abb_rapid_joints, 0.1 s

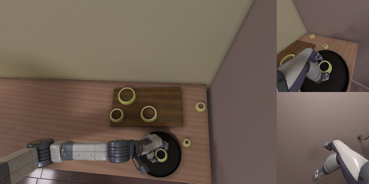R joints 33 11 -14 142 21 -79 97, 500 -62 483, 45 89 -8, 89 -44 8, 96, tips 15 -12 123, 21 106 124, 4 106 125, -13 107 122, -28 104 102. L joints -10 24 21 106 12 -63 57, 477 487 24, 35 -21 -91, -51 -86 0, 28, tips 15 -16 124, 15 -76 125, 6 -44 67, -9 -41 60, -21 -40 54. Torso joints 762. Camera 499 398 858, -20 37 -91, 96 26 -11
T_ROB_R: MoveAbsJ [33.5,10.9,-13.6,141.8,20.6,-78.9,96.6], vmax, fine, tool0;
T_ROB_R: g_MoveTo 96.0;
T_ROB_R: Set_thumb [14.9,-12.0,123.1];
T_ROB_R: Set_index [21.1,105.6,124.2];
T_ROB_R: Set_middle [3.9,106.3,125.3];
T_ROB_R: Set_ring [-12.5,106.7,121.6];
T_ROB_R: Set_little [-28.1,104.4,102.2];
T_ROB_L: MoveAbsJ [-9.6,23.9,21.2,106.2,12.2,-63.0,57.2], vmax, fine, tool0;
T_ROB_L: g_MoveTo 28.5;
T_ROB_L: Set_thumb [15.2,-16.5,124.0];
T_ROB_L: Set_index [15.1,-76.1,125.2];
T_ROB_L: Set_middle [6.2,-43.7,67.2];
T_ROB_L: Set_ring [-9.5,-40.8,59.8];
T_ROB_L: Set_little [-21.2,-40.2,54.2];
Set_torso [762.1];

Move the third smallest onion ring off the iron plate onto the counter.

T_ROB_L: MoveAbsJ [-9.5,24.1,21.3,106.7,12.4,-63.6,57.2], vmax, fine, tool0;
T_ROB_L: g_MoveTo 14.0;
T_ROB_L: Set_thumb [15.3,-22.2,123.4];
T_ROB_L: Set_index [15.8,-70.5,124.5];
T_ROB_L: Set_middle [6.2,-43.7,67.6];
T_ROB_L: Set_ring [-9.6,-40.6,59.9];
T_ROB_L: Set_little [-20.9,-40.2,54.2];
